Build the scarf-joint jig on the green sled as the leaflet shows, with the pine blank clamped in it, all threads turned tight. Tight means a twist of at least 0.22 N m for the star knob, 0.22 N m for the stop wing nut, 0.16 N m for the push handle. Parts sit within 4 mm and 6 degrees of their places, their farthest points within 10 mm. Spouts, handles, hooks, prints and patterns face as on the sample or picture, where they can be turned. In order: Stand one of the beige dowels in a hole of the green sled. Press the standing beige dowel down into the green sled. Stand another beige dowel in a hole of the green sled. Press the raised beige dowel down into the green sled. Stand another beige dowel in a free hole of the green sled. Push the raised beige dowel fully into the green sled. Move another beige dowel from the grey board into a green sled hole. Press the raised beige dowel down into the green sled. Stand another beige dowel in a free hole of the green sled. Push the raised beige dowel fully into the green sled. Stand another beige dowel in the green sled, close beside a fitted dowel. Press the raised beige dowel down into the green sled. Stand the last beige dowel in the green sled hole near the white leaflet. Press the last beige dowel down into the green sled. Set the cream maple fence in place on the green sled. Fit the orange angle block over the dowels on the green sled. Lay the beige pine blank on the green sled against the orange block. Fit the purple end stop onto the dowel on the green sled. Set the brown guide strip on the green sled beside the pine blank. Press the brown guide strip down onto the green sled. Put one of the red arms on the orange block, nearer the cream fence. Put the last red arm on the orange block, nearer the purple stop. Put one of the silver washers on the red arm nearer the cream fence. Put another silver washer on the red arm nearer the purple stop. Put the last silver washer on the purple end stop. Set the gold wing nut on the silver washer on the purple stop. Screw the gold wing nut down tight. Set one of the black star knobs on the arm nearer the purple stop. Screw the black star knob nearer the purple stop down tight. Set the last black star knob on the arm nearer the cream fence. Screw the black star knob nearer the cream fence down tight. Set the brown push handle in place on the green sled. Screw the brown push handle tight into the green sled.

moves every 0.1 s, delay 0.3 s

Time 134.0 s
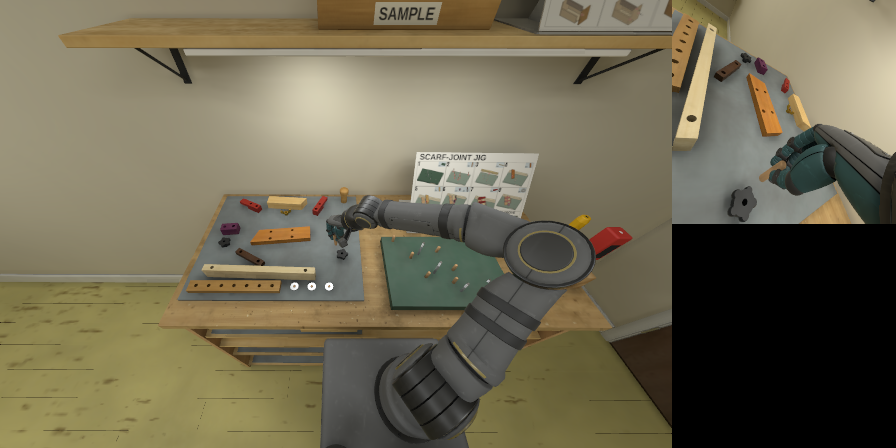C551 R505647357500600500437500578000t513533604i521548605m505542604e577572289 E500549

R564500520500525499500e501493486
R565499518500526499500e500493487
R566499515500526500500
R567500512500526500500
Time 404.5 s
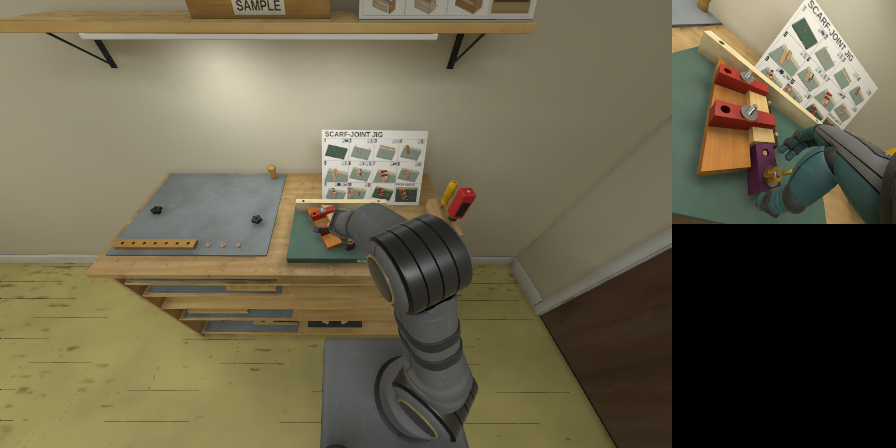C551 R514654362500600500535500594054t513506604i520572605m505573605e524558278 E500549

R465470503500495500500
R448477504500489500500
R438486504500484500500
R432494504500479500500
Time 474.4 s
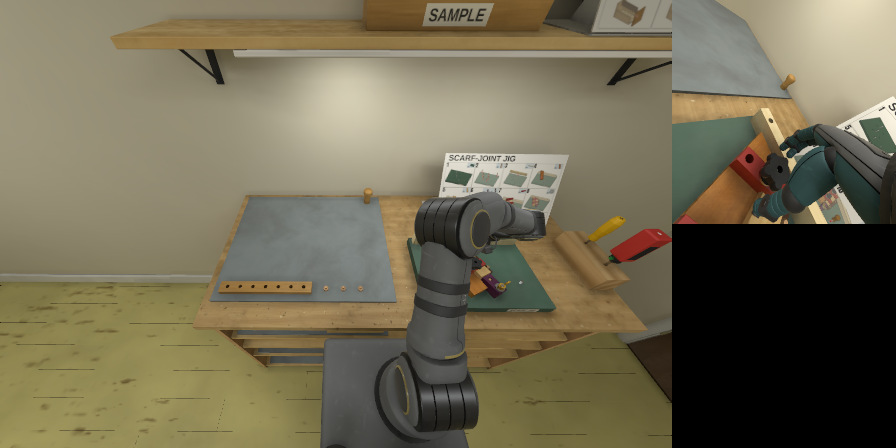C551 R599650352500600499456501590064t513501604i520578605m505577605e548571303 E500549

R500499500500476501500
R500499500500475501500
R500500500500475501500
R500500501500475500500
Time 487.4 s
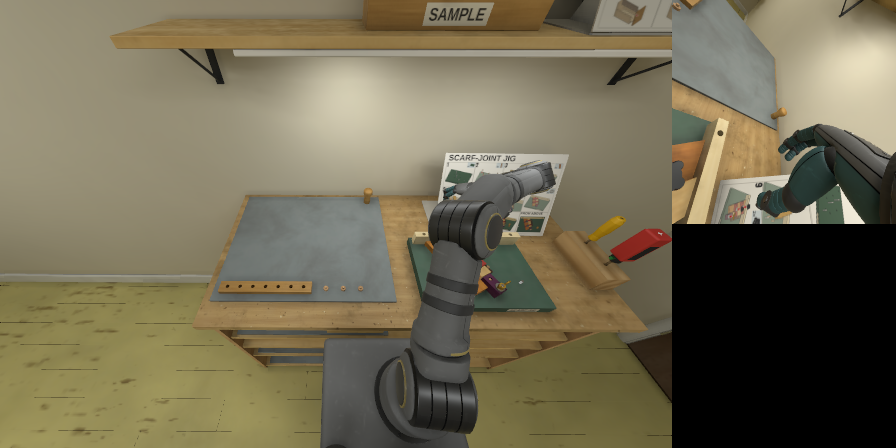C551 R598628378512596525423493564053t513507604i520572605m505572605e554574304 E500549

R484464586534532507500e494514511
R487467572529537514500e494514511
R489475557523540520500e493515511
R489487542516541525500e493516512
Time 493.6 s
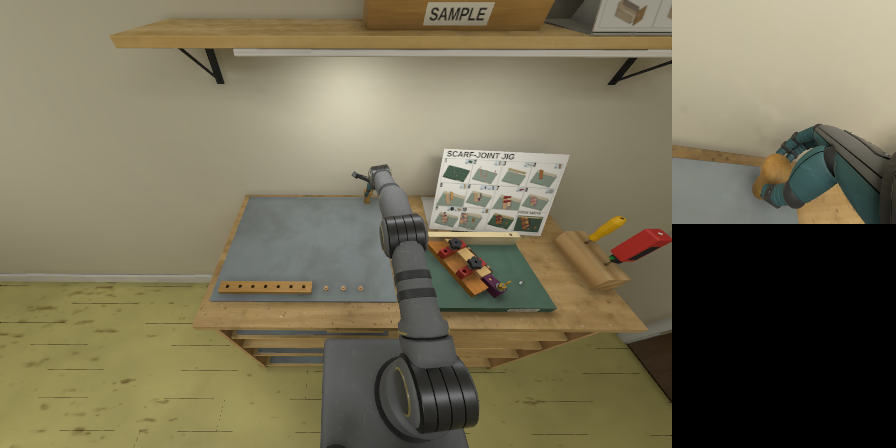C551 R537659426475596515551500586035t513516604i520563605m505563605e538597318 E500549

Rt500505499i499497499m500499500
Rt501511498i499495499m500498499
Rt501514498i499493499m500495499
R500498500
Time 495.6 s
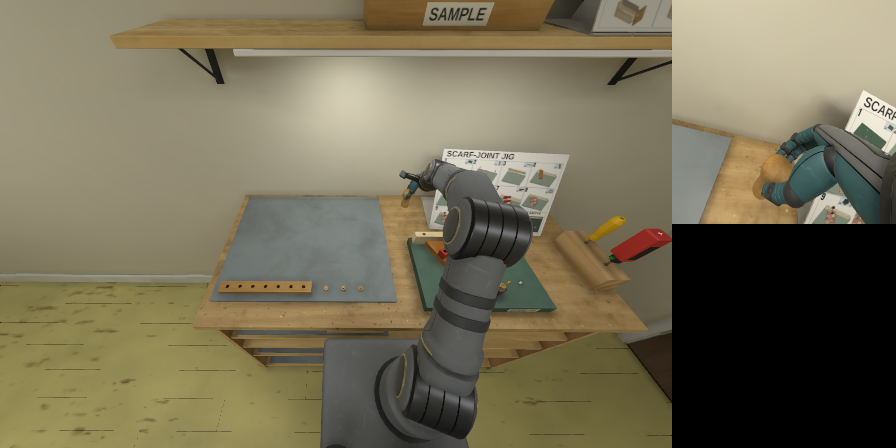C551 R570637396474596513545500589031t513517604i520560605m505561605e554566295 E500549

R556500451500496501500
R556500451500496500500
R555500451499495500500
R556500451499495500500
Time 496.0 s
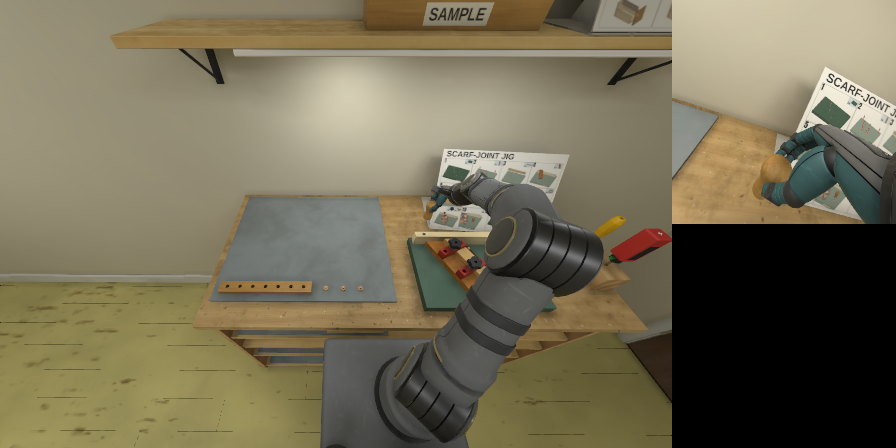C551 R587637381473595512541500591031t513517604i520560605m505561605e564562285 E500549

R556500451500495500500
R556500451500495500500
R555500451500496500500
R555500451500496500500
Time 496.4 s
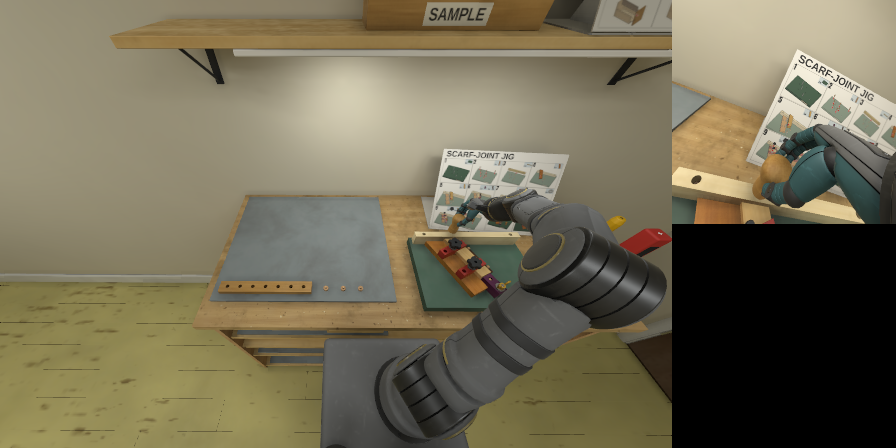C551 R605637365472595511536500593031t513517604i520560605m505561605e571562276 E500549

R555500451500496500500
R555501451500496500500
R555502451499496500500
R554506452499497500500
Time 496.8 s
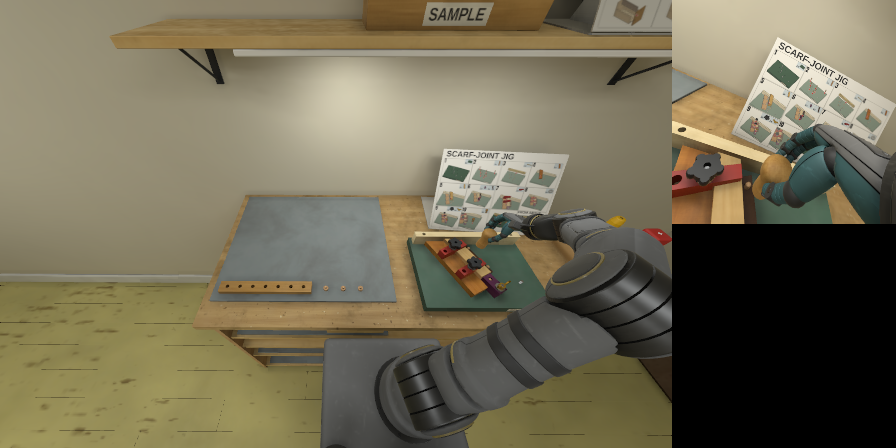C551 R622637350472595510532500595031t513517604i520560605m505561605e577563270 E500549

R549514457
R541524464500499500500
R527527476
R514525487
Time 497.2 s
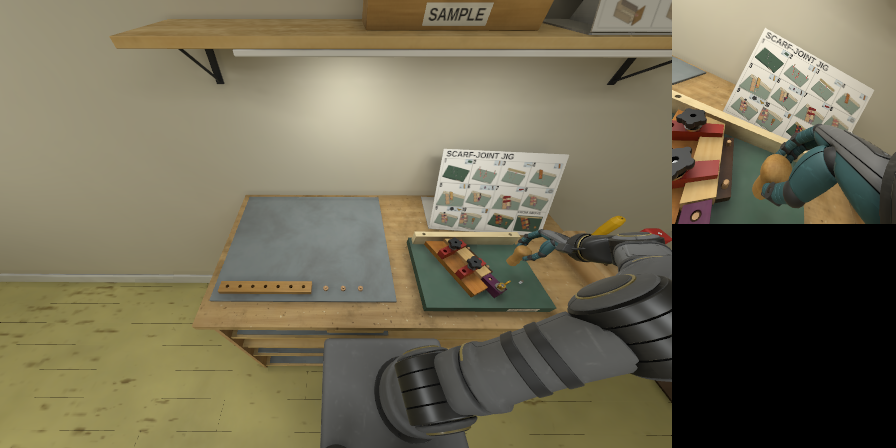C551 R639638334471595508527500596031t513517604i520560605m505561605e585568265 E500549

R505516496
hold
hold
hold
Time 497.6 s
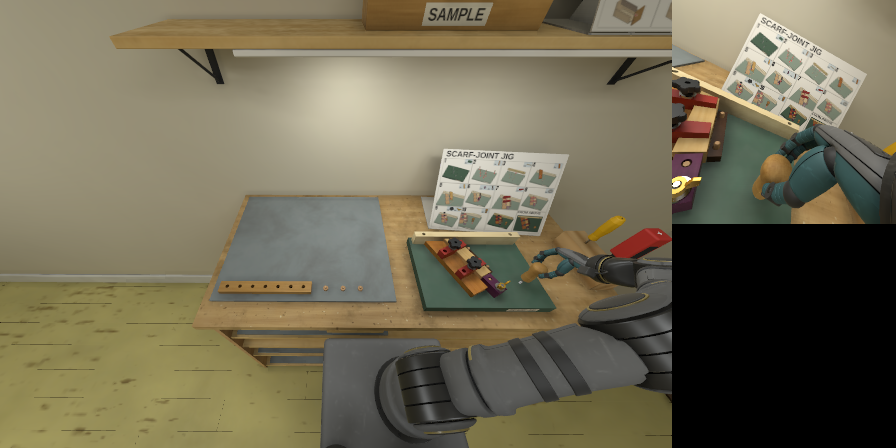C551 R648646326471595508527500596031t513517604i520560605m505561605e592575263 E500549

Rt500512497i500494499m500496499
hold
hold
hold
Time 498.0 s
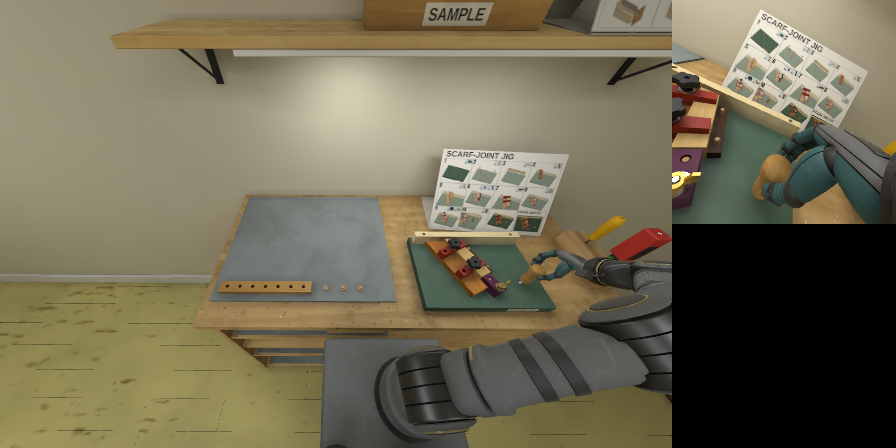C551 R648648326471595508527500596031t513517604i520560605m505561605e592576263 E500549

R499500501
hold
hold
hold
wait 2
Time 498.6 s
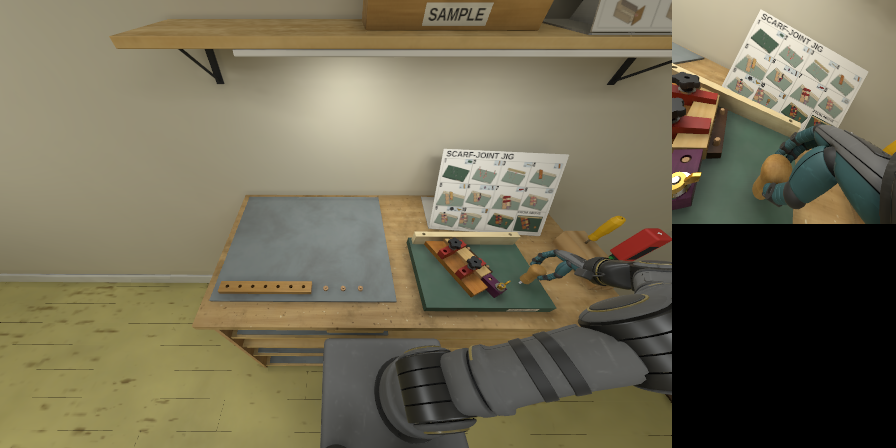C551 R648648326471595508527500596031t512517604i521561605m505561605e592576263 E500549

Rt502512498
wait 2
R500502502
R500504502500500499500
R500506502
R500505502
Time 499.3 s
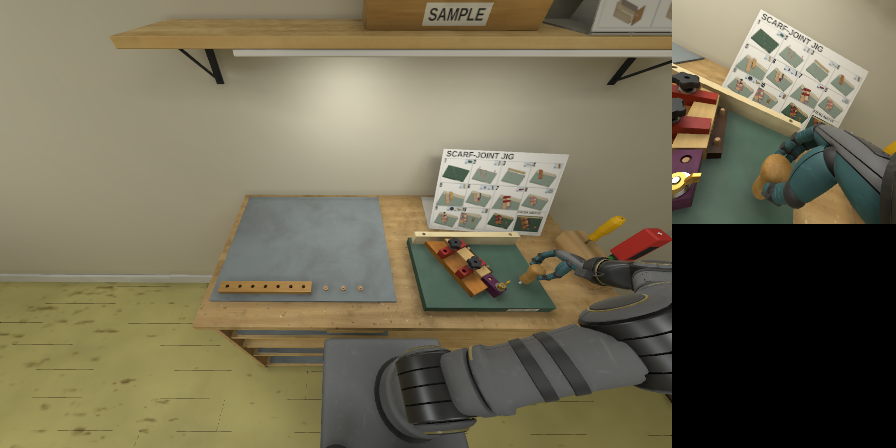C551 R648648326471595508527500596031t513517604i521561605m505561605e592576263 E500549

R500504501
R500504501
R500504501
hold
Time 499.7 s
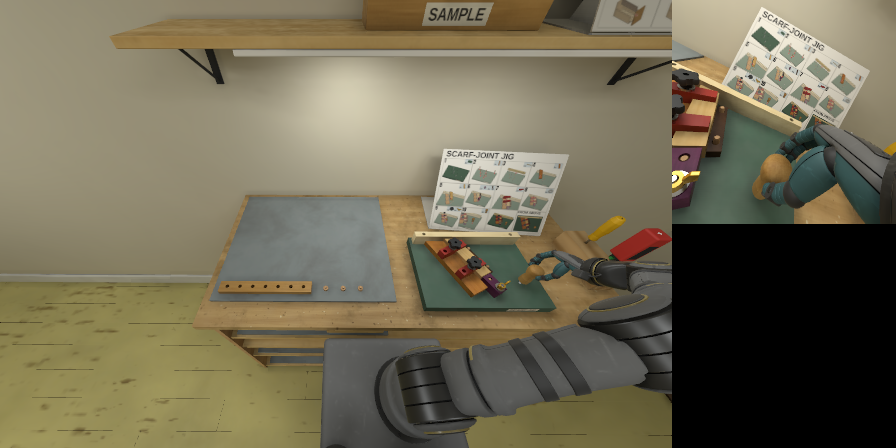C551 R648649327472596508527500596031t513517604i521561605m505561605e593576263 E500549

R500503501
hold
hold
hold
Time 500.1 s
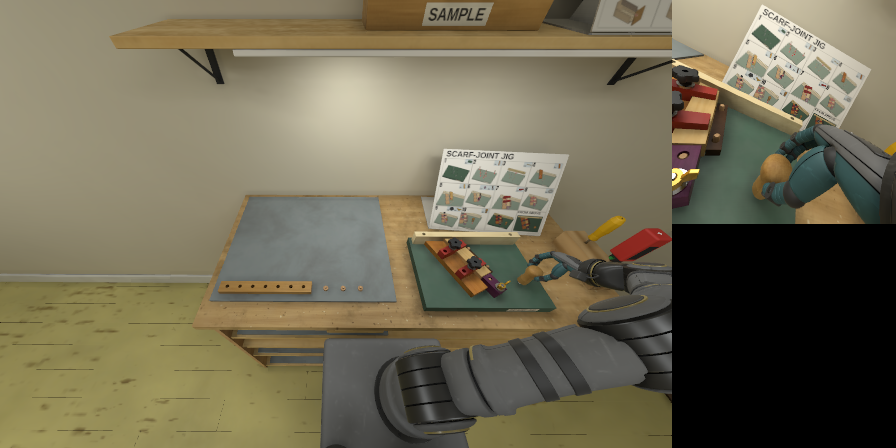C551 R648651327472596508527500596031t513517604i521561605m505561605e593577263 E500549

hold
R499501500
R499502500501500500500
R499503500
R500503500
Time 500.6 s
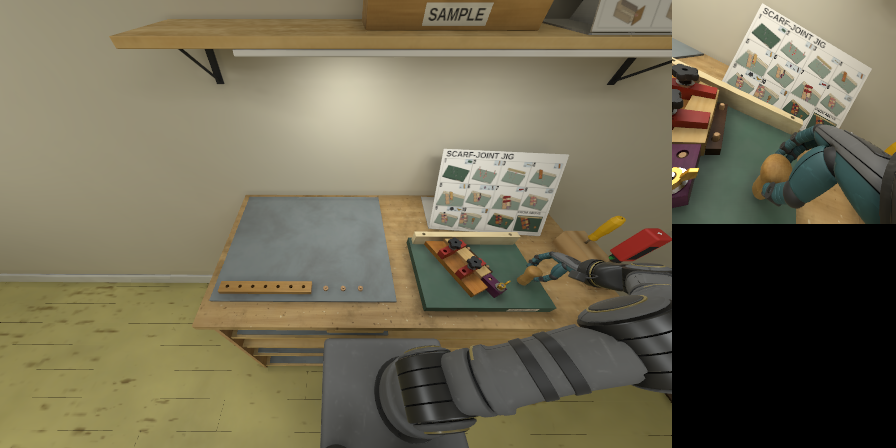C551 R648651327472596508527500596031t513517604i521561605m505561605e593577263 E500549

hold
R500502501500501500500
R500501500500508500500
R499501500500516500500
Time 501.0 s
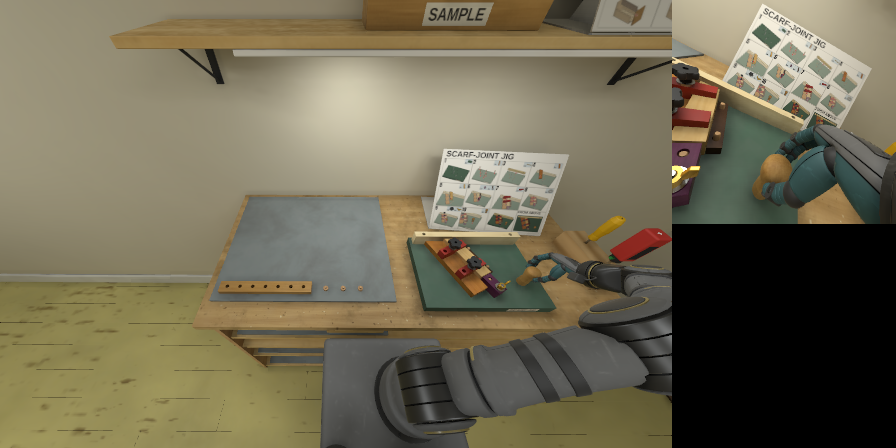C551 R648652327472596509527499596031t513517604i521561605m505561605e594577263 E500549

R499501499500522500500
R499501500500525500500e484481494
R499501500500526500500
R499501500499527500500
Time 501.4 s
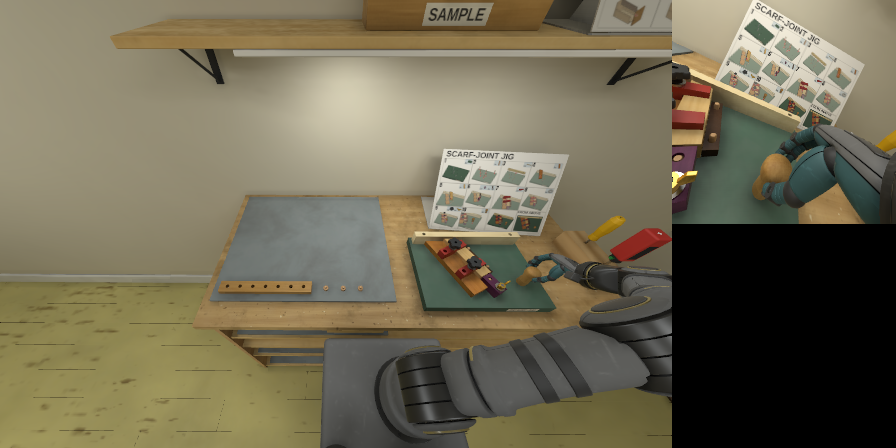C551 R648652327473596512536499593031t513517604i521561605m505561605e593576262 E500549

R499501500500527500500
R499501500500527500500
R499501500500527500500
R499501500500527500500
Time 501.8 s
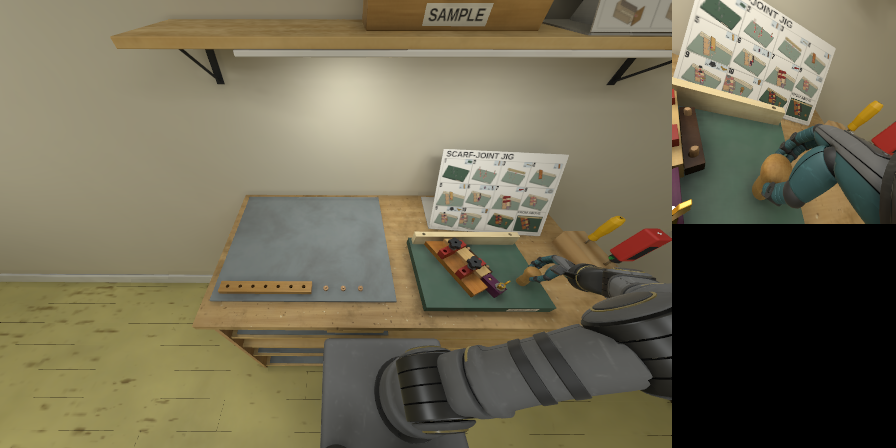C551 R648652327477596519560499580031t513517604i521561605m505561605e588570261 E500549

R499501500500527500500
R499501500500527500500t503512498i498493499
R498501501499527500500
R498501501499527500500
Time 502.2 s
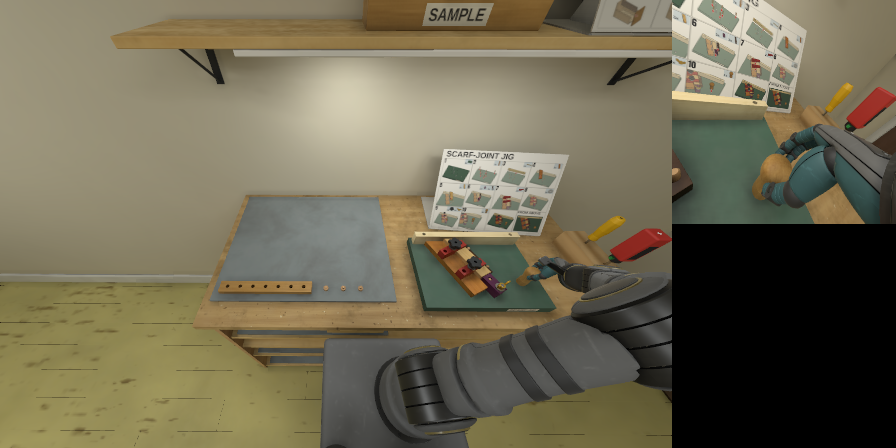C551 R648652326483595525581499559031t513517604i521561605m505561605e582566263 E500549

R498502501499526500500
R499501501500525500500
R499501501500518500500
R500500502500511499500t500512497
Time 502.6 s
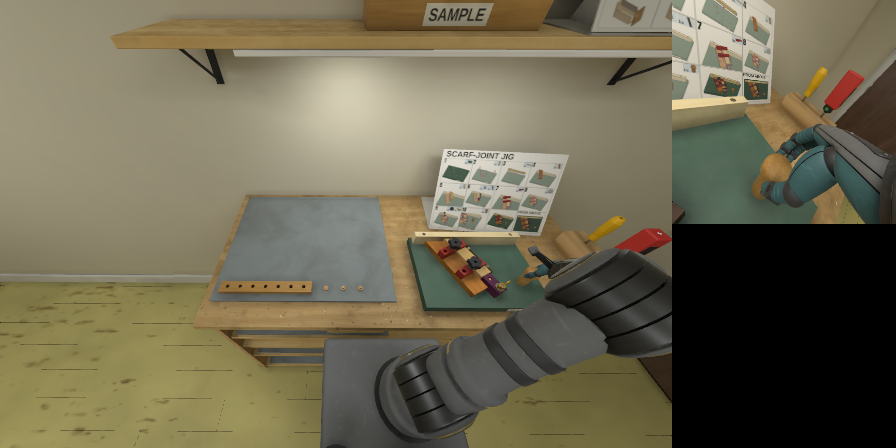C551 R648653326491596528594499533031t514517604i520561606m505561605e575562269 E500549

hold
hold
R500501501
hold
